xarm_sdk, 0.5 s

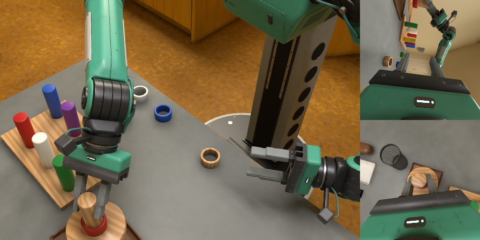R 770 214 151, 50 29 -82, 51 -86 0, 34. L 446 330 145, 64 -77 0, 0 0 100, 55. Camera 870 614 791, -43 -54 -73, -78 62 0
right.set_servo_cartesian([769.5, 214.2, 151.3, 179.7, -35.1, 30.7])
right.set_gripper_position(266)
left.set_servo_cartesian([446.1, 329.7, 145.2, 90.1, -0.1, 39.9])
left.set_gripper_position(427)

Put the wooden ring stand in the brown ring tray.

right.set_servo_cartesian([774.4, 215.5, 116.2, 179.5, -35.2, 31.3])
right.set_gripper_position(187)
left.set_servo_cartesian([445.8, 330.3, 146.1, 90.0, -0.1, 39.9])
